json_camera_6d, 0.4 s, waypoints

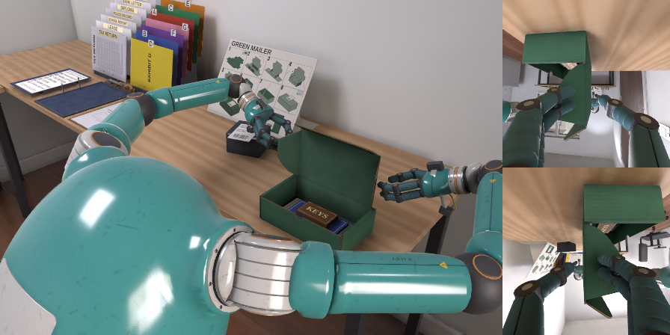R 328 40 1056, -71 8 70, -61 42 -67, 34, tips 0 -26 145, 12 25 147, -12 25 147. L 89 -76 1255, 59 72 -37, 77 -35 54, 35, tips 0 27 145, 12 -25 147, -12 -25 146. Base. Camera 1487, 0 -86 -51
{"right": {"position": [0.328, 0.040, 1.056], "rotation": [0.347, 0.904, 0.250, -0.615, 0.421, -0.667], "gripper": 0.034, "thumb": [0.000, -0.026, 0.145], "index": [0.012, 0.025, 0.147], "middle": [-0.012, 0.025, 0.147]}, "left": {"position": [0.089, -0.076, 1.255], "rotation": [-0.255, 0.603, 0.756, 0.765, -0.352, 0.539], "gripper": 0.035, "thumb": [0.000, 0.027, 0.145], "index": [0.012, -0.025, 0.147], "middle": [-0.012, -0.025, 0.146]}, "base": [0.000, 0.000, 0.000]}

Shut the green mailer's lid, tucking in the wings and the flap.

{"right": {"position": [0.322, 0.042, 1.056], "rotation": [0.300, 0.933, 0.201, -0.676, 0.356, -0.645], "gripper": 0.035, "thumb": [0.000, -0.027, 0.146], "index": [0.012, 0.025, 0.147], "middle": [-0.012, 0.025, 0.147]}, "left": {"position": [0.104, -0.058, 1.224], "rotation": [-0.320, 0.637, 0.701, 0.670, -0.372, 0.643], "gripper": 0.035, "thumb": [0.000, 0.027, 0.145], "index": [0.012, -0.025, 0.147], "middle": [-0.012, -0.025, 0.146]}, "base": [0.001, 0.001, 0.000]}
